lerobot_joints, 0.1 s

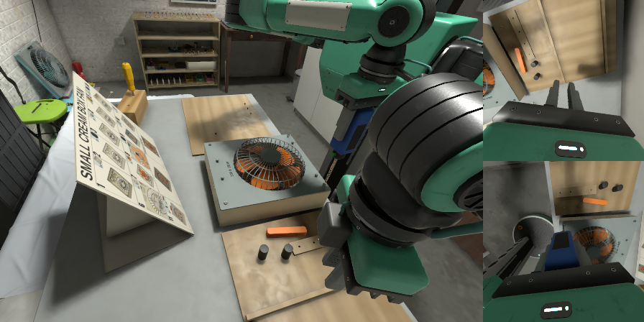R joints 101 -4 -83 92 -80 95 20, 441 169 1048, 0 1 -100, 97 -23 0, 42. L joints 91 43 -79 76 88 -102 -12, 696 332 1016, 0 0 -100, 71 71 0, 18. Torso joints 583. Base. Camera 882 344 1302, -48 -57 -66, -81 59 8
{"right_j1.pos": 100.8, "right_j2.pos": -4.1, "right_j3.pos": -83.4, "right_j4.pos": 91.9, "right_j5.pos": -79.6, "right_j6.pos": 95.0, "right_j7.pos": 20.4, "right_grip.pos": 38, "left_j1.pos": 91.3, "left_j2.pos": 43.0, "left_j3.pos": -79.2, "left_j4.pos": 76.0, "left_j5.pos": 87.8, "left_j6.pos": -101.7, "left_j7.pos": -12.4, "left_grip.pos": 16, "t1.pos": 583.3, "forward.pos": 0.0, "left.pos": 0.0, "turn_left.pos": 0.0}

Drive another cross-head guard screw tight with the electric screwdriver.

{"right_j1.pos": 100.6, "right_j2.pos": -3.9, "right_j3.pos": -83.6, "right_j4.pos": 92.2, "right_j5.pos": -79.8, "right_j6.pos": 94.7, "right_j7.pos": 20.5, "right_grip.pos": 29, "left_j1.pos": 91.3, "left_j2.pos": 43.0, "left_j3.pos": -79.2, "left_j4.pos": 76.0, "left_j5.pos": 87.8, "left_j6.pos": -101.7, "left_j7.pos": -12.4, "left_grip.pos": 16, "t1.pos": 583.4, "forward.pos": 0.1, "left.pos": 0.0, "turn_left.pos": 0.0}
